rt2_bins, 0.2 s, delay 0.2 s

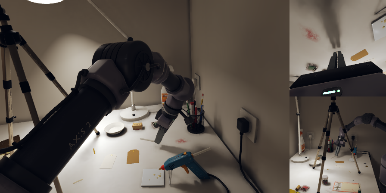R 592 220 35, -10 41 -91, -97 -25 0, 6. Camera 111 -221 480, 66 67 -35, 67 -73 -12

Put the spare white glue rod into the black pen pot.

0 128 128 130 128 128 128 254
